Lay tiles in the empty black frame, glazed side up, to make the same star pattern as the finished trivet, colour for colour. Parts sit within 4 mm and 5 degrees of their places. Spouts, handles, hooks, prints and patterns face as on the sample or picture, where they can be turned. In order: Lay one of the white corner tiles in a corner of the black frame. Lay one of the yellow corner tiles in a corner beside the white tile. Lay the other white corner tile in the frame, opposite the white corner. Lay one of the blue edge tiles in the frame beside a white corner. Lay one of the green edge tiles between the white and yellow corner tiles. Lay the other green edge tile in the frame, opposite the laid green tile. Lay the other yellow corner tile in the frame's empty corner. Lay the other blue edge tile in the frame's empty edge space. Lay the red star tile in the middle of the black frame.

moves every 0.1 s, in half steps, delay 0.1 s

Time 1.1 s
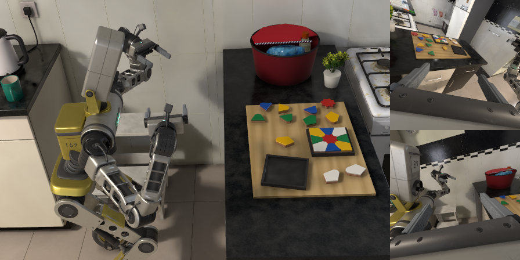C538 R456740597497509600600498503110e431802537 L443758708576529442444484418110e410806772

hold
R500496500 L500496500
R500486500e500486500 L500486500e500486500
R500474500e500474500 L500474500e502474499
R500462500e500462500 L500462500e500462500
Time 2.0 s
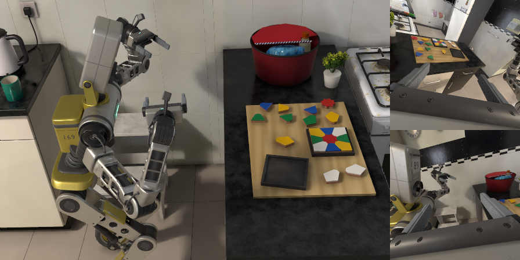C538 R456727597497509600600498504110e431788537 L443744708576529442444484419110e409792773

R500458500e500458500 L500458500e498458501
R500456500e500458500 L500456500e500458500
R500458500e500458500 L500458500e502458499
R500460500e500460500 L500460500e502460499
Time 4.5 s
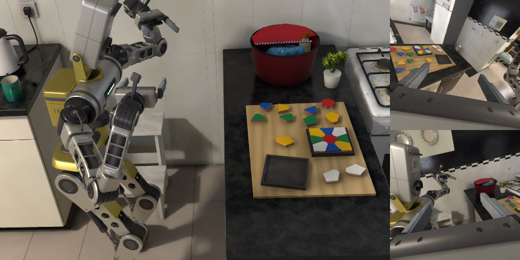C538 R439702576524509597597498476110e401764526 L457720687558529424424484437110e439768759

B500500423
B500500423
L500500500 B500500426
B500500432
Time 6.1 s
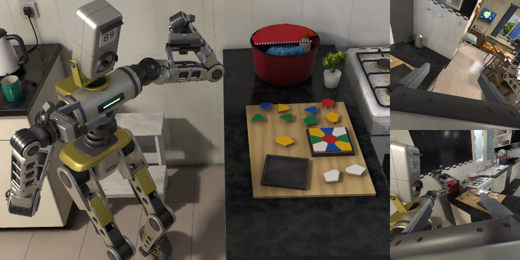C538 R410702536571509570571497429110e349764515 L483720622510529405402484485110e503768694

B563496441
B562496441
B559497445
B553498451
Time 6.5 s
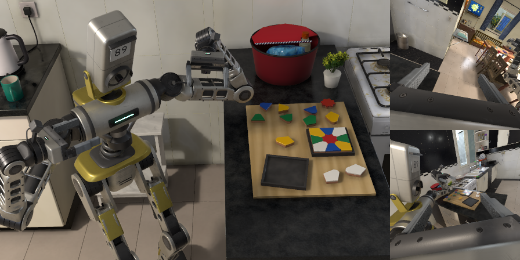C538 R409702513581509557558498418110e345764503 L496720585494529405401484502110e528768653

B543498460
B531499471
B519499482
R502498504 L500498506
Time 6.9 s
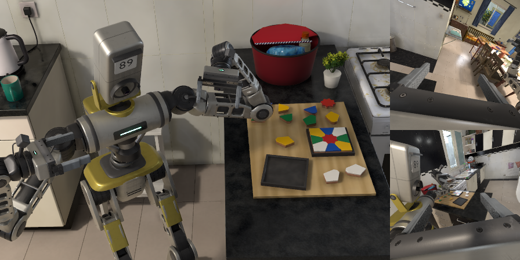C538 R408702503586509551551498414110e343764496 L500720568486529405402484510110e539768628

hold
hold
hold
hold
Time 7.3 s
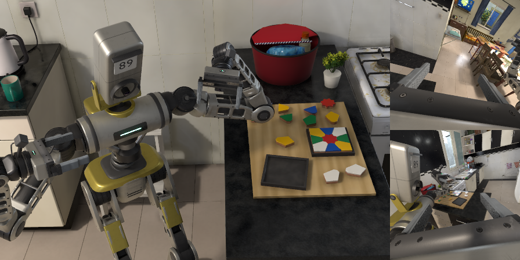C538 R408702503586509551551497414110e343764497 L499720569486529405402484509110e539768628

hold
hold
L511508506502496499470
L525518513506490498500
L545532525509482496500
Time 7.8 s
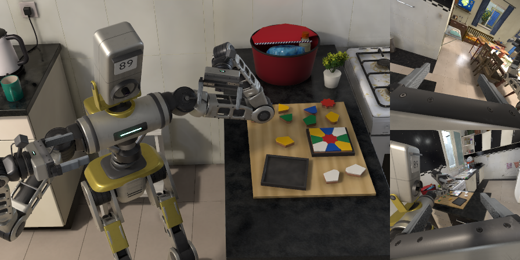C538 R408702503586509551551498414110e343764496 L501721570488530405401484507081e538770628

L564542534514476496500e485534517
L578552541516470498500e477540540
L584558545518466497500e471542549
L586560546520466496500e467544551
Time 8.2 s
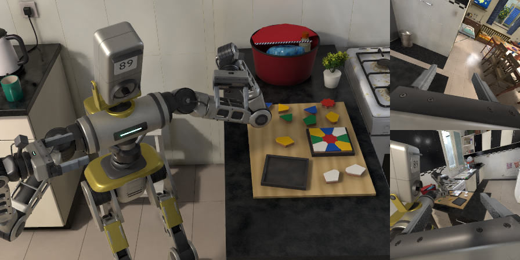C538 R408702503586509551551498414110e343764496 L517732578510541409402487484080e534778633

L587560548521466498500e461542557
L590562549520466500500e455540558
L590562549520466500500e452534561
L589564548520466502500e447526565
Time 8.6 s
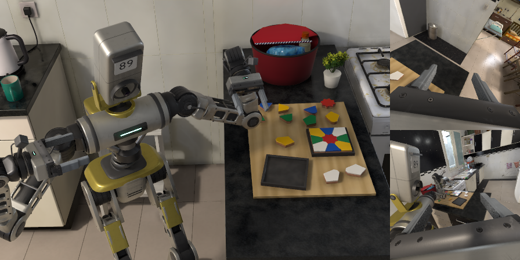C538 R408702503586509551551498414110e343764496 L534744588528551419408491462080e524787645

L589562548519466503500e445516571
L589562548519466503500e444504573
L587564548519466505500e447490572
L586564546518468506500e454478567
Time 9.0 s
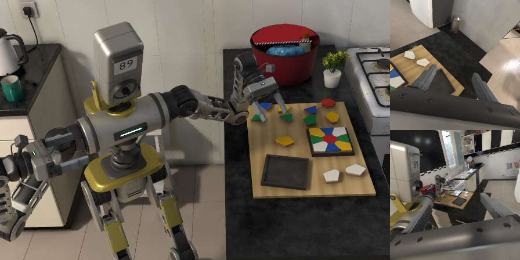C538 R408702503586509551551498414110e343764496 L552757598544563436420495440080e513788660

L584562545516470506500e469480545
L574556538514472507500e484488524
L561550531509476507500
L541538520506484504500
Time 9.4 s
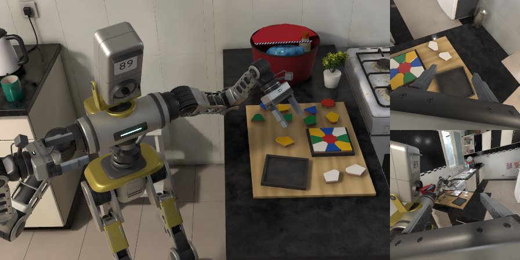C538 R408702503586509551551498414110e343764496 L570771608552573456436499423080e508785667

L524526512503492503500
L510512504503496501500
hold
hold
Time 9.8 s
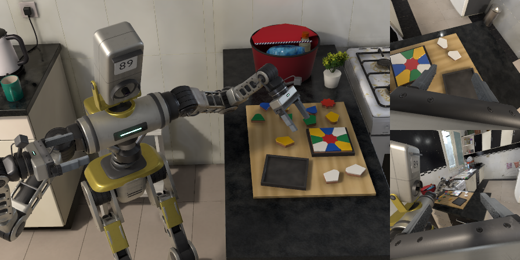C538 R408702503586509551551498414110e343764496 L573775610553574459439500420080e508785667

hold
hold
L500506506499496498485
L501514517499490498500
L499528533497480499500
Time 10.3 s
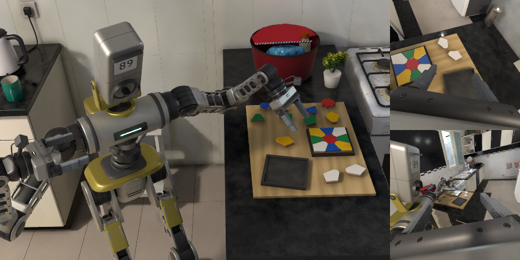C538 R408702503586509551551498414110e343764496 L573775611555574460441500419065e506787668

L496538547497472499500
L491548558499468498500
L489554561499464498500
L485558563499462498500
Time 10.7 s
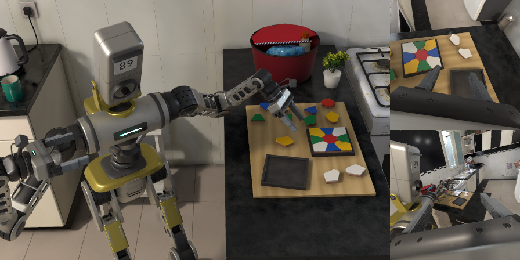C538 R408702503586509551551498414110e343764496 L572786623564572474462500407065e493794669

L480558562499462498500
L475560560501464497500
L474562556501464497500
L475560549499468498500
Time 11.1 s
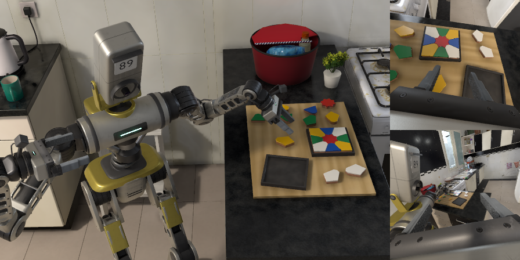C538 R408702503586509551551498414110e343764496 L567799636570571492489500401065e476801667

L477554540499474498500
L484542524500484500500
L490528513500490500500
L495514504
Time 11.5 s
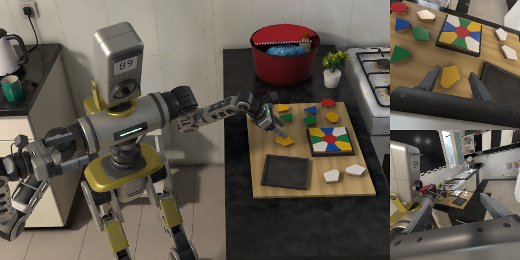C538 R408702503586509551551498414110e343764496 L563808642571571502503500400065e466805663

hold
hold
L508514499
L513528501500498500500
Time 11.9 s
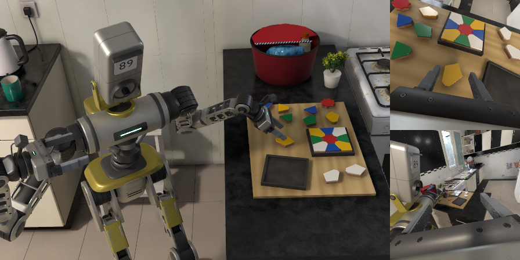C538 R408702503586509551551498414110e343764496 L563809642571571502504500400065e466806663

L513536501500496500500
L511536500500496500500
L506530500
L504520498
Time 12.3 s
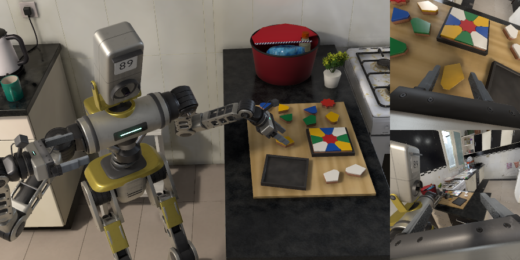C538 R408702503586509551551498414110e343764496 L566816642570571504506500400065e465808660

L502510499
L500504500
hold
hold
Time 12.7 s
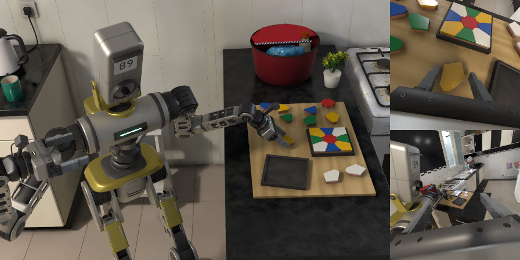C538 R408702503586509551551498414110e343764496 L566818642571571504506500400065e464808660

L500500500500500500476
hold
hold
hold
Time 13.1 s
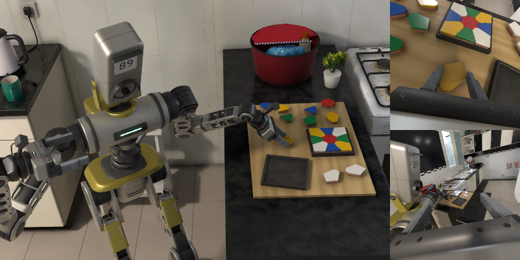C538 R408702503586509551551498414110e343764496 L566818642571571504506500400053e464808660

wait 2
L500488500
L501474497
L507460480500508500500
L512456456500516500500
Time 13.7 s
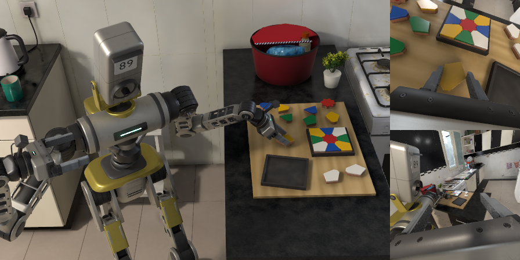C538 R408702503586509551551498414110e343764496 L566813640571571502504500400053e467807661

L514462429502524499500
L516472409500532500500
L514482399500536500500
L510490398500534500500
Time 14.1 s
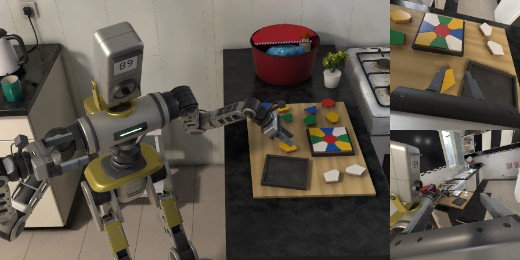C538 R408702503586509551551498414110e343764496 L570807619569571486479501402041e479805662

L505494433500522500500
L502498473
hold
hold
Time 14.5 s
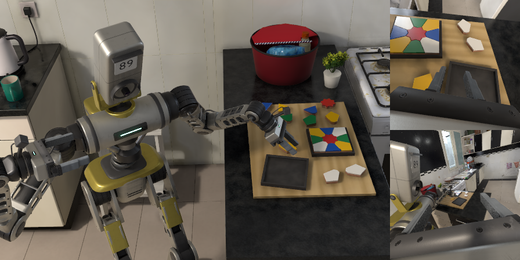C538 R408702503586509551551498414110e343764496 L571806613568571481473500404041e484805661

L511500495500500500524
L527500491501500502500
L551498483501502502500
L571498477502502504500
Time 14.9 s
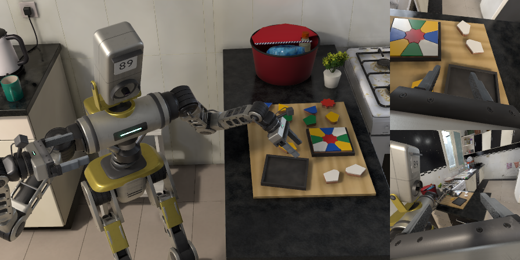C538 R408702503586509551551498414110e343764496 L576806611567571481472500404065e490804659

L585498471502504504500
L595500469502504504500
L599500468500502504500
L598502466500502504500
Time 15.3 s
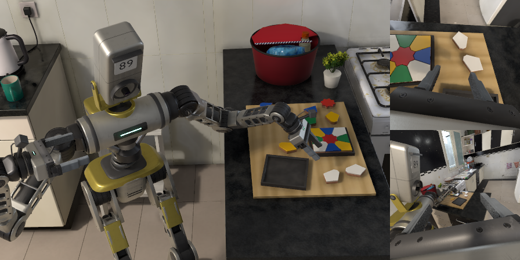C538 R408702503586509551551498414110e343764496 L599806604564574480470500405065e509798653

L598506466502504504500
L595510467502504504500
L584514472
L567516479501502502500
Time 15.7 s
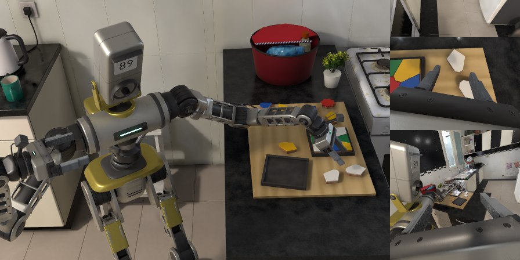C538 R408702503586509551551498414110e343764496 L618809598561576480468500405065e523788645

L542518487
L522518491
hold
L502504499
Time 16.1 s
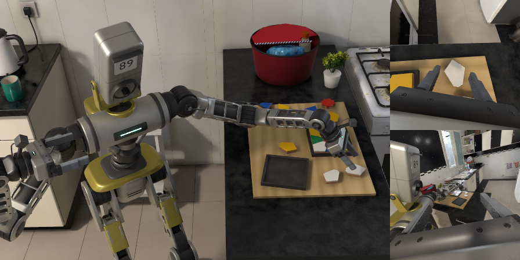C538 R408702503586509551551498414110e343764496 L622811596561577479467500405065e527786642

hold
hold
L506510498
L509518496
L509524496
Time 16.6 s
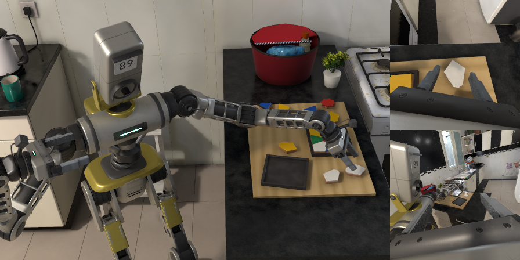C538 R408702503586509551551498414110e343764496 L623813596561577479467500405065e527786641

L507524495
L504522498
L502514499
hold
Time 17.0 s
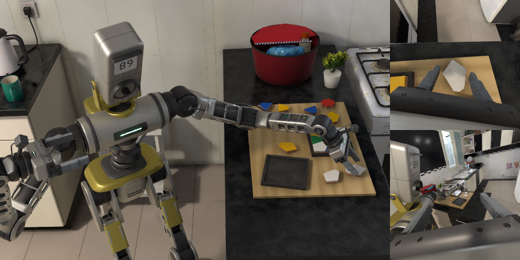C538 R408702503586509551551498414110e343764496 L624817596561577479467500405065e527787640

L500502500
L500500500498500501476
hold
L500500500500500500500
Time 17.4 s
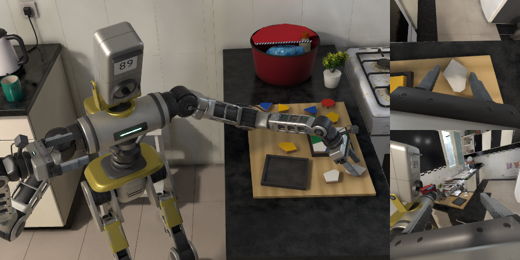C538 R408702503586509551551498414110e343764496 L624818596561577479467500405053e527787639

hold
hold
hold
L500488500
L496472500500498500500
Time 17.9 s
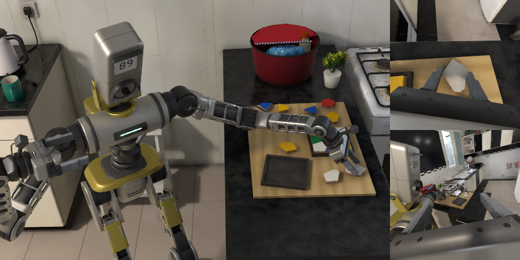C538 R408702503586509551551498414110e343764496 L624816596561577479468500405053e527787640

L474456506500492500500e491504515
L445452514500486500500
L420462520500478500500
L402474525500472500500
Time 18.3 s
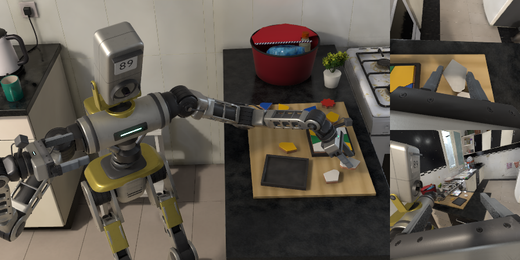C538 R408702503586509551551498414110e343764496 L614808598563576485477500403053e523789645

L395486528500470500500e450530540
L393492529501470502500e455516547
L393498529501470502500e460498555
L395504528500470500500e466484559
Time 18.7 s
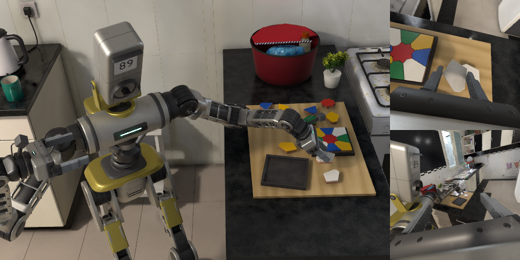C538 R408702503586509551551498414110e343764496 L591806604565576499498500400053e513793655

L408512523500474500500e475474554
L424516521501478502500e483472542
L449518513501486502500e488478529
L471518508498492501500e492488516
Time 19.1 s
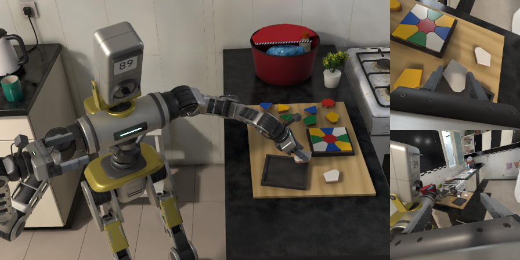C538 R408702503586509551551498414110e343764496 L574809608564576509515500401053e508788664

L488512503e497494508
hold
hold
hold
L500504500
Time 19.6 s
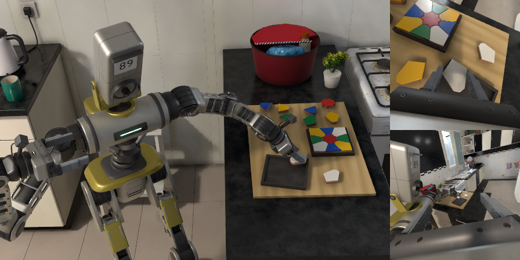C538 R408702503586509551551498414110e343764496 L574810608564577510516499401053e508788665

L500510500e504488505
L500514500500498500500e506482508
L500514500e505484507
L500514500e500494504
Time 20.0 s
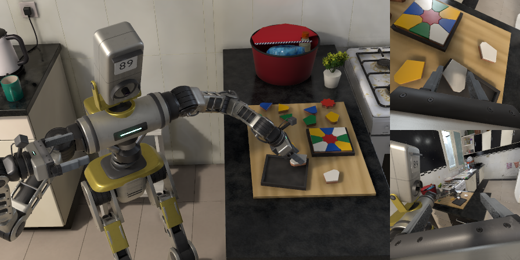C538 R408702503586509551551498414110e343764496 L574813608564577510516499401053e508785667

L500514500e499500503
L500514500
L500512500
L500508500
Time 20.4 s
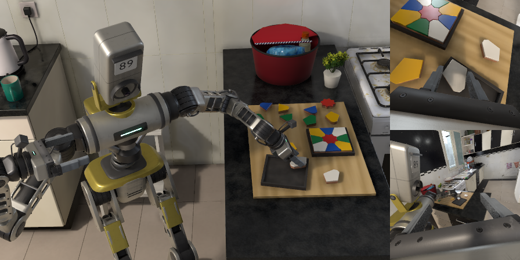C538 R408702503586509551551498414110e343764496 L574816608564577510516499401053e508785667

L500506500
hold
hold
L500502500500500500510
L500502500500500500508
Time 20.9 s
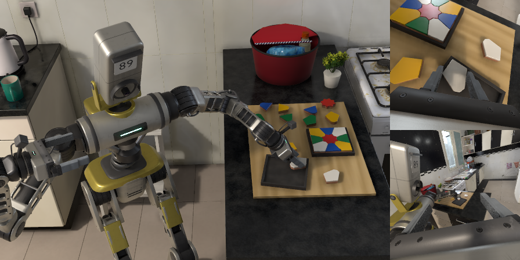C538 R408702503586509551551498414110e343764496 L574816608564576510516499401063e508785667

hold
hold
L500492500
L500478500
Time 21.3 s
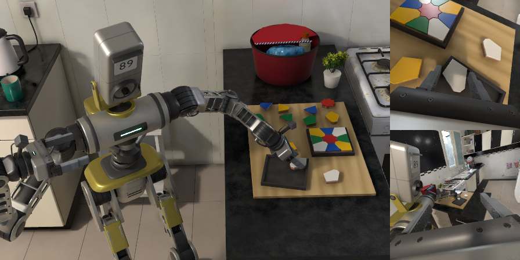C538 R408702503586509551551498414110e343764496 L574816608564576510516499401061e508785667

L501464513499506498500
L503454538500514496500
L495460567501522491504
L481478586502528488500e373514555
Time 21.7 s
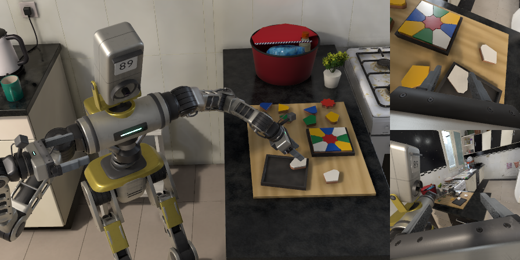C538 R408702503586509551551498414110e343764496 L573808616567574504507499400065e499785673

L468496589502528488500e350532534
L459510573502524488500e354540509
L464518549501518491500e386534491
L477520527500510496500e429524486
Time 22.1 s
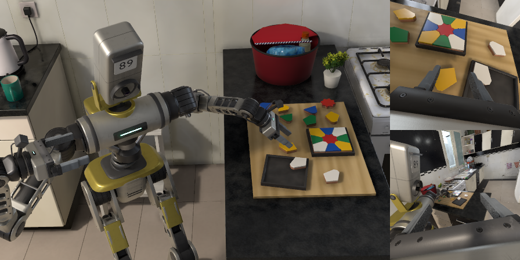C538 R408702503586509551551498414110e343764496 L566809631572569492489500401065e470792676

L489518511501504497500e465516489
Le487508495
hold
L498500501
